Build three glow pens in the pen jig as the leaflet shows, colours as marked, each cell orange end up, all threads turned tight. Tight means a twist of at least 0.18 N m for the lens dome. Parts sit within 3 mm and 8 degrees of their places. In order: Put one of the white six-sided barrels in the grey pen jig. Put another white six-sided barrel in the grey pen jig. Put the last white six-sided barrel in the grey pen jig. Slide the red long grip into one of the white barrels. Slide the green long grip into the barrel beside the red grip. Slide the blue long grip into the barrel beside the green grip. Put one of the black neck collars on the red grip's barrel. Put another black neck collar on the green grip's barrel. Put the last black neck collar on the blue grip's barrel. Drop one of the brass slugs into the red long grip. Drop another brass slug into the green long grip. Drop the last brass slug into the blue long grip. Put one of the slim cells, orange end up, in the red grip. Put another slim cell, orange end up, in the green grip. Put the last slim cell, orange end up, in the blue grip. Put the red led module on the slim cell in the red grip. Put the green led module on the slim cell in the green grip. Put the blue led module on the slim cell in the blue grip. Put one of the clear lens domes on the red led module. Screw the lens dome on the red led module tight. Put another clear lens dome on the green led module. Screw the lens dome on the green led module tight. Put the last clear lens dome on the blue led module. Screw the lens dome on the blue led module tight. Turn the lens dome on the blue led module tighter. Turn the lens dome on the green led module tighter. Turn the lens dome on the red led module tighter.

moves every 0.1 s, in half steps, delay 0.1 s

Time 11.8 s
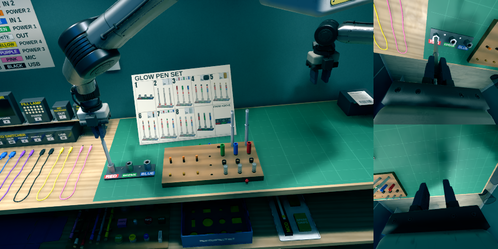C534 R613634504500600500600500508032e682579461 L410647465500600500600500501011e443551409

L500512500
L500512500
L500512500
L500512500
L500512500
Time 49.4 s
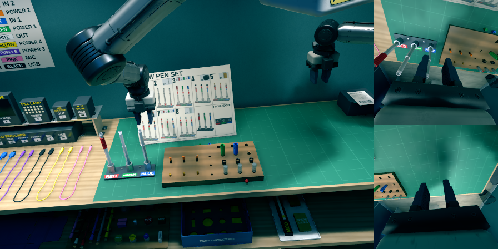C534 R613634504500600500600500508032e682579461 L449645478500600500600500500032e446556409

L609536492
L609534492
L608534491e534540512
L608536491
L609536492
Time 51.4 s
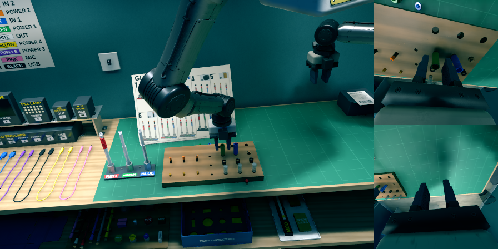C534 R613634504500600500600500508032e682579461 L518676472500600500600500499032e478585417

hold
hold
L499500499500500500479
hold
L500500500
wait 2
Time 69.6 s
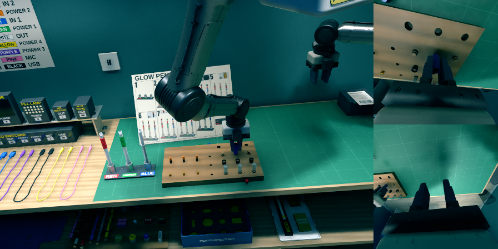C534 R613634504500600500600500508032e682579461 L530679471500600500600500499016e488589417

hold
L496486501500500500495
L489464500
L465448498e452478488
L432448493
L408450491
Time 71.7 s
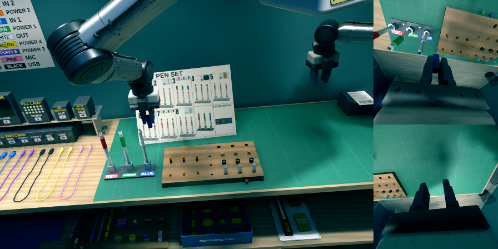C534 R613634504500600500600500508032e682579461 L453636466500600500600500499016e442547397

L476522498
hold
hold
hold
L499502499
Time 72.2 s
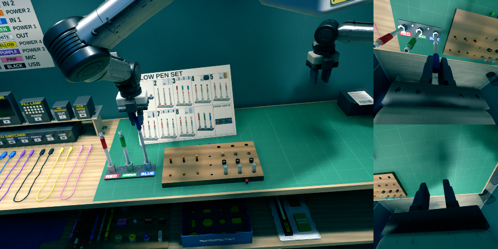C534 R613634504500600500600500508032e682579461 L445637465500600500600500499016e441547397

L499504499
L500508500
L501510499
L501512499
L500512500
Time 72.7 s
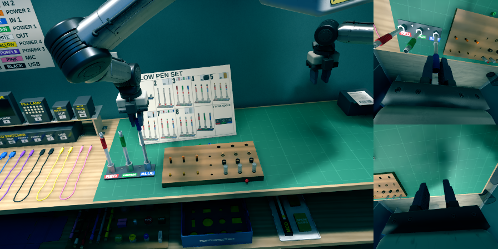C534 R613634504500600500600500508032e682579461 L445638465500600500600500499016e442547397

L499510501
hold
hold
hold
L501518501
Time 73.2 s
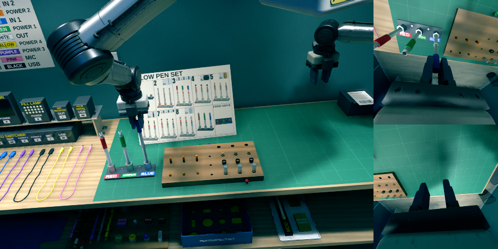C534 R613634504500600500600500508032e682579461 L445640465500600500600500499016e442548397

L501538501
L503552500
L501554501
L501550501
L501540501
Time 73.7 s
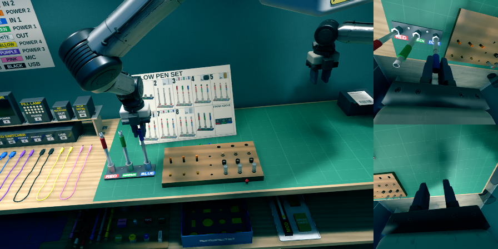C534 R613634504500600500600500508032e682579461 L445651465500600500600500499016e445554400

L499522499
hold
L500500500
hold
L500500500500500500517
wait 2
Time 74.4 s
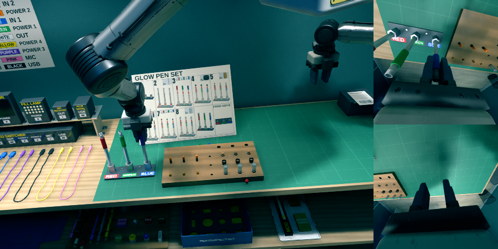C534 R613634504500600500600500508032e682579461 L446655465500600500600500499016e447557402

hold
hold
hold
L500494500
L500472500
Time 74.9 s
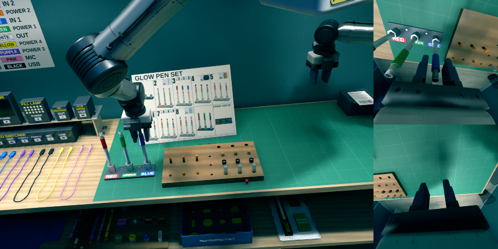C534 R613634504500600500600500508032e682579461 L446655465500600500600500499033e447557402

L503448500e478466485
L524438499
L554448495
L586480495
L605508494
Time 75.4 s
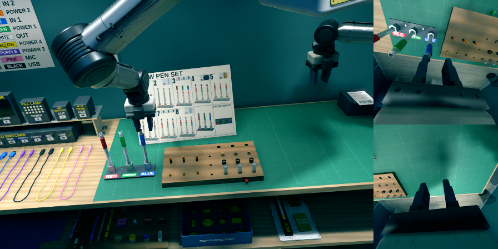C534 R613634504500600500600500508032e682579461 L451644465500600500600500499033e443551398

L615524492
L615528492
L612534492
L608542494
L602550494
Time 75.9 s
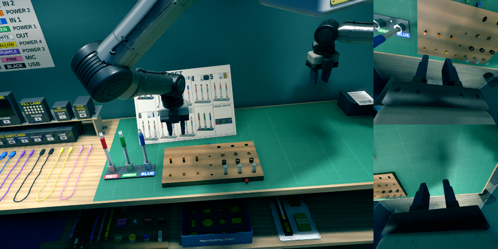C534 R613634504500600500600500508032e682579461 L478649463500600500600500499033e450560399

L599556493
L598560492
L596562493
L596564493e563552522
L591562493
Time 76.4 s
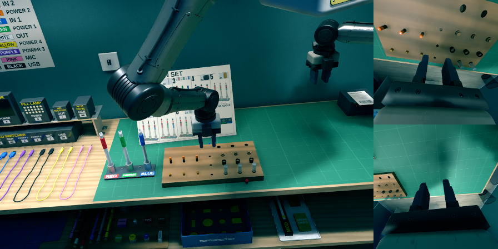C534 R613634504500600500600500508032e682579461 L504663460500600500600500499033e464575402

L564556497
L534548498
L510530499
hold
hold
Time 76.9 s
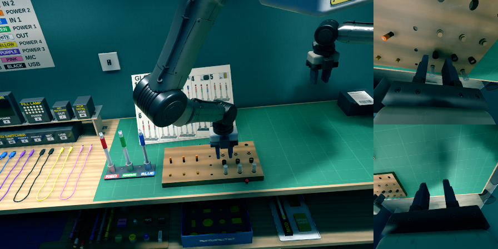C534 R613634504500600500600500508032e682579461 L518676459500600500600500499033e477584406

hold
hold
L500518500
L500536500
L501544499
L503536500
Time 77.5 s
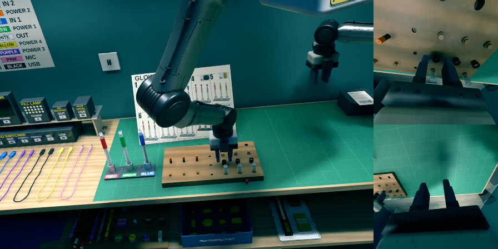C534 R613634504500600500600500508032e682579461 L518681459500600500600500499033e478585407

L500522500
hold
hold
hold
L500500500500500500479
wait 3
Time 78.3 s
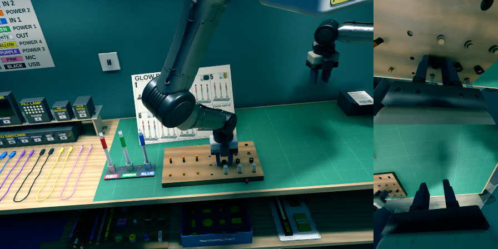C534 R613634504500600500600500508032e682579461 L518685459500600500600500499033e481586408

hold
hold
hold
hold
L494486500500500500495
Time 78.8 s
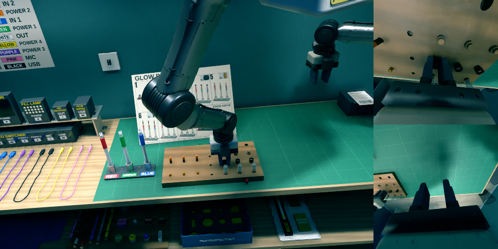C534 R613634504500600500600500508032e682579461 L518685459500600500600500499015e481586408

L487464498
L463446496
L431444492
L407446490e427448476
L398448490e425444477
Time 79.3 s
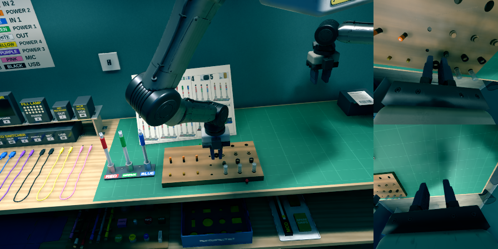C534 R613634504500600500600500508032e682579461 L508674458500600500600500499015e473581404

L398450490e433442476
L400450488e437442475
L400450488
L398448490
L400448488
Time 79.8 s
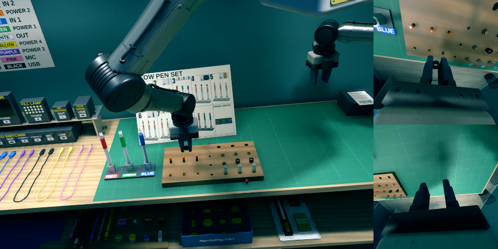C534 R613634504500600500600500508032e682579461 L482661456500600500600500499015e455567398

L400450488
L401450490
L401450490
L400450488
L398450490
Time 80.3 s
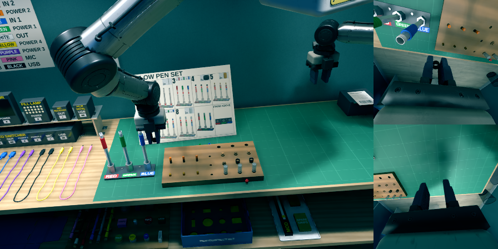C534 R613634504500600500600500508032e682579461 L457648453500600500600500499015e445551392

L397454497
L395462506
L395474521
L395484535
L399494545
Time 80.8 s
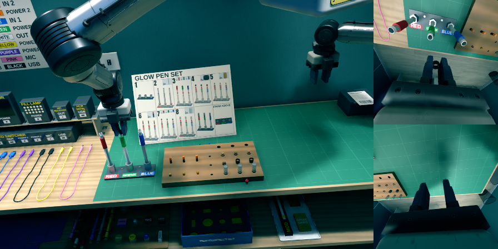C534 R613634504500600500600500508032e682579461 L430638456501600500600499499015e439541392

L401500550
L420510541
L450528526
L480532511
L496520504
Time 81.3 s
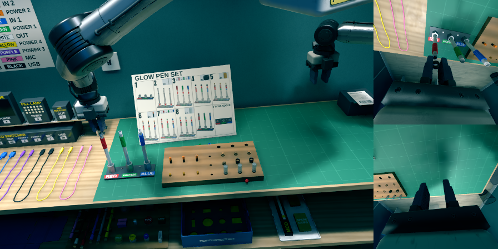C534 R613634504500600500600500508032e682579461 L411641465501600500600499499015e441547405

hold
hold
L501502499
hold
hold
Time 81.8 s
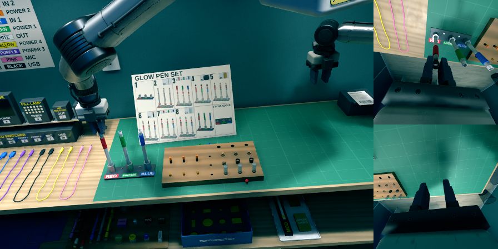C534 R613634504500600500600500508032e682579461 L410643466500600500600500499015e442549407

hold
L500502500
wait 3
L500502500
L501504501
L501508501
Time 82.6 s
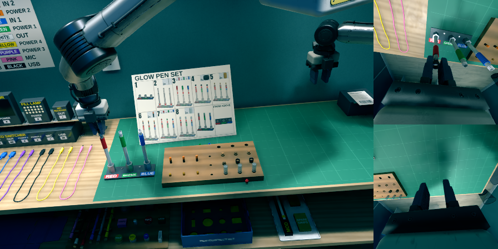C534 R613634504500600500600500508032e682579461 L410643466500600500600500499015e442549407

L500510500
L499512499
L500512500e501502510
L501512501
L500512500
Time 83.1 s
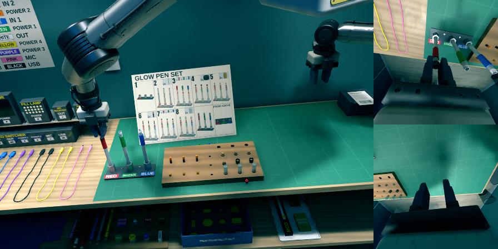C534 R613634504500600500600500508032e682579461 L411646466500600500600500499015e443551409

L500512500
L500512500
L500512500
L500512500
hold
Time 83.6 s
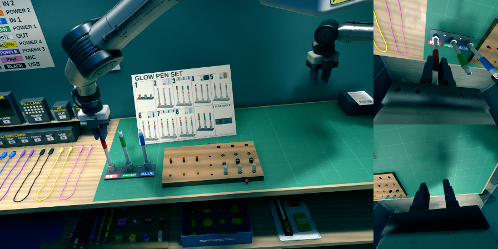C534 R613634504500600500600500508032e682579461 L411649466500600500600500499015e444552411

L500502500
hold
hold
hold
L501502499500498500517
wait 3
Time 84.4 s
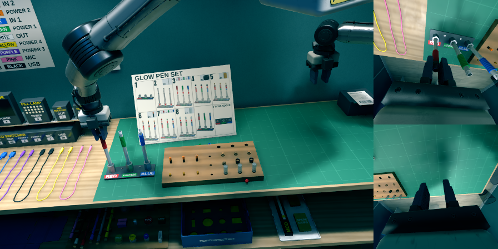C534 R613634504500600500600500508032e682579461 L410649466500600500600500500015e444553411

hold
hold
L500492500
L501468501
L511448495
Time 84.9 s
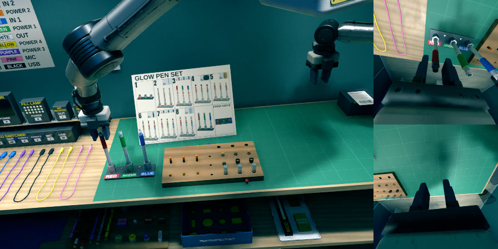C534 R613634504500600500600500508032e682579461 L411649466500600500600500500032e444553411

L543448478
L579464461
L600478454
L606484457
L607494464
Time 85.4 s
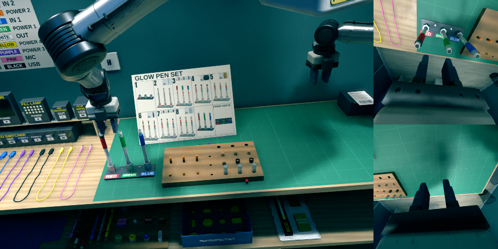C534 R613634504500600500600500508032e682579461 L424639459500600500600500500032e440543396

L611504471
L612520484
L610530497e513530504
L607538508e518542516
L604540511
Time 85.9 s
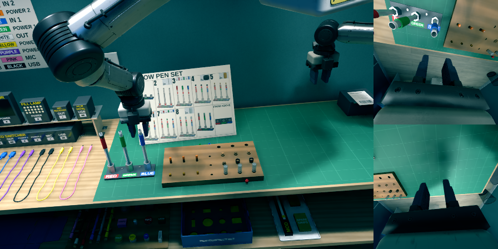C534 R613634504500600500600500508032e682579461 L449640453500600500600500500032e441544390

L606542509
L606544509
L604542511
L606542512
L604542511
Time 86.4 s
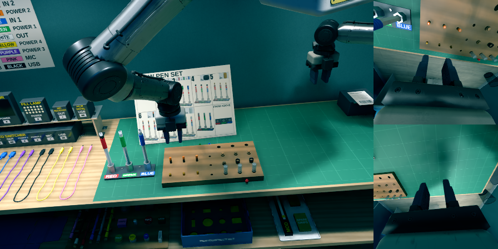C534 R613634504500600500600500508032e682579461 L478652455500600500600500500032e449558395

L604542511
L604542511e553560529
L604540511
L603540512
L604542511
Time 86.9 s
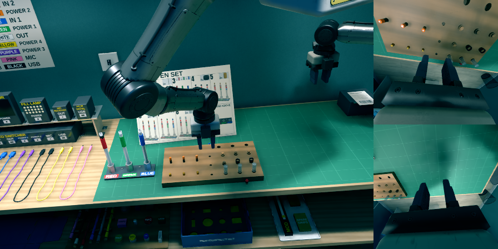C534 R613634504500600500600500508032e682579461 L505662457500600500600500500032e463574401

L603542512
L592542509
L564542505
L532538502
L510522502
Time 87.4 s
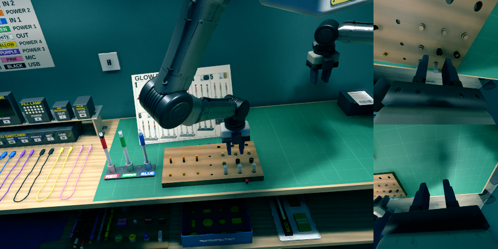C534 R613634504500600500600500508032e682579461 L529673459500600500600500500032e481586407

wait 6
L499500501
hold
hold
hold
L500518500
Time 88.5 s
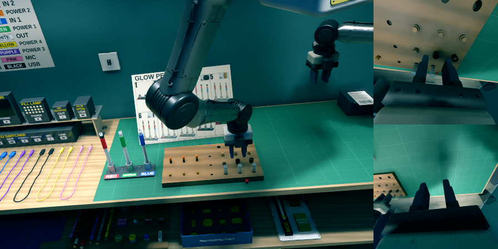C534 R613634504500600500600500508032e682579461 L530676459500600500600500500032e483587408

L501536499
L503542500e519508517
L501536499
L499520501
hold
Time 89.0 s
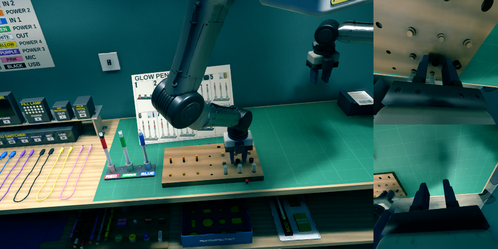C534 R613634504500600500600500508032e682579461 L531683459500600500600500500032e487589410

L500500500
hold
L500500500500500500479
hold
hold
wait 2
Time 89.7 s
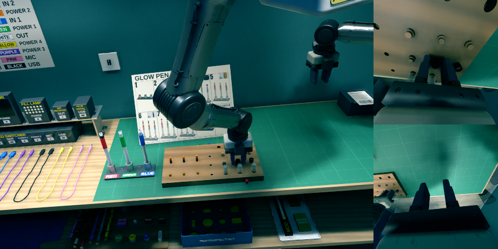C534 R613634504500600500600500508032e682579461 L531685459500600500600500500028e487589410

hold
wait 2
L499496499500500500495
L494476500
L482456501
L452444502
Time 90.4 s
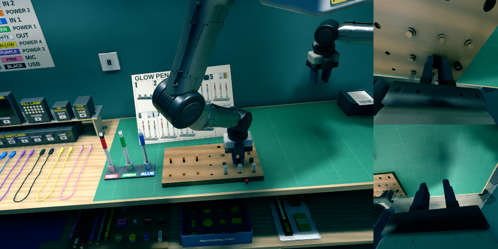C534 R613634504500600500600500508032e682579461 L530683459500600500600500500015e486589410

L425442503
L409442504
L405442505
L405444505e427448487
L404444504
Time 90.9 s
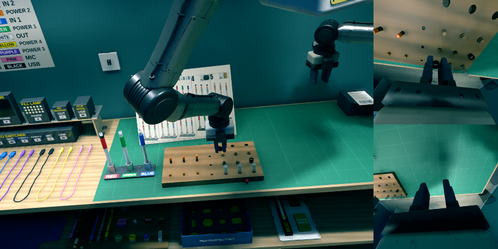C534 R613634504500600500600500508032e682579461 L515670460500600500600500500015e470580405

L405444505
L407442504
L407444504
L405444505
L407444504
